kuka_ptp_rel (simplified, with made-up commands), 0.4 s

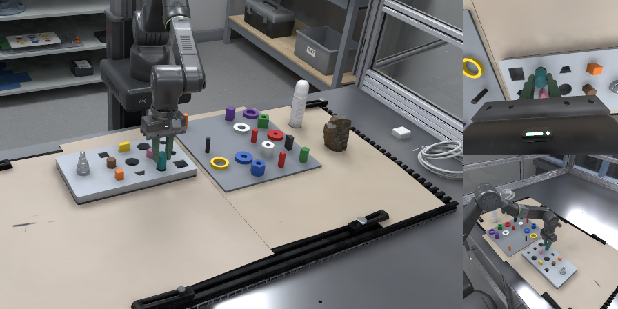R joints 14 56 55 0 69 -14, 673 -222 900, 0 -1 -100, 0 -100 1, 24. Torso joints 435. Base. Camera 1816 -758 1732, -70 47 -54, 49 86 10

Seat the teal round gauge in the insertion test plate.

PTP_REL {A1 0.02, A2 0.59, A3 0.40, A4 0.00, A5 -0.99, A6 -0.01}
GRIP(0.2)
